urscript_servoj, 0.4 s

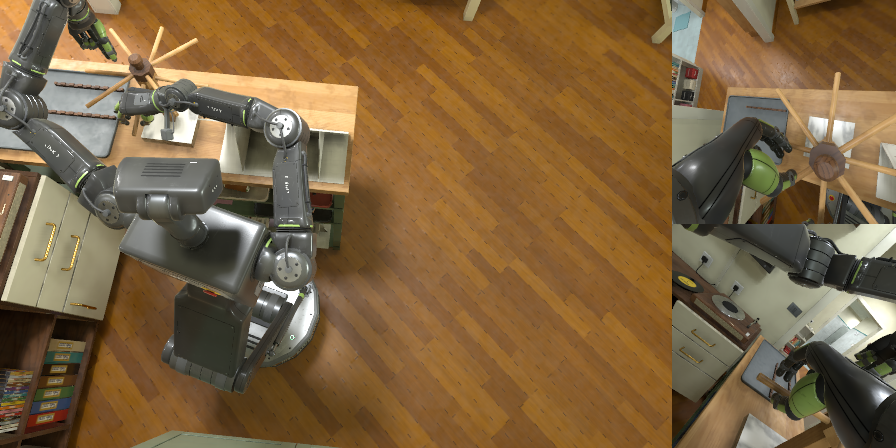R joints 107 -19 -98 74 -42 25 141, 289 363 1079, -4 40 -91, -29 87 40, 24, tips 15 27 125, 24 67 126, 7 66 125, -10 40 66, -21 39 60. L joints 132 67 -106 79 93 -115 67, 415 463 1164, -29 -40 -87, -44 -75 49, 24, tips 15 -27 124, 24 -66 126, 6 -66 125, -10 -40 66, -21 -39 60. Torso joints 412. Base. Camera -129 -365 2169, 29 9 -95, 35 -94 2
servoj([1.8630, -0.3318, -1.7068, 1.2847, -0.7307, 0.4319, 2.4654]) # right
rq_move(191) # right
set_thumb([0.015, 0.027, 0.125]) # right
set_index([0.024, 0.067, 0.126]) # right
set_middle([0.007, 0.066, 0.125]) # right
set_ring([-0.010, 0.040, 0.066]) # right
set_little([-0.021, 0.039, 0.060]) # right
servoj([2.2993, 1.1729, -1.8490, 1.3839, 1.6206, -2.0008, 1.1607]) # left
rq_move(192) # left
set_thumb([0.015, -0.027, 0.124]) # left
set_index([0.024, -0.066, 0.126]) # left
set_middle([0.006, -0.066, 0.125]) # left
set_ring([-0.010, -0.040, 0.066]) # left
set_little([-0.021, -0.039, 0.060]) # left
set_torso([0.412])
set_base([0.000, 0.000, 0.0000])

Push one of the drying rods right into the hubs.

servoj([1.8580, -0.3384, -1.7179, 1.2796, -0.7187, 0.4245, 2.4532]) # right
rq_move(197) # right
set_thumb([0.015, 0.030, 0.125]) # right
set_index([0.024, 0.063, 0.126]) # right
set_middle([0.007, 0.064, 0.125]) # right
set_thumb([0.015, -0.028, 0.124]) # left
set_base([0.000, 0.000, -0.0002])
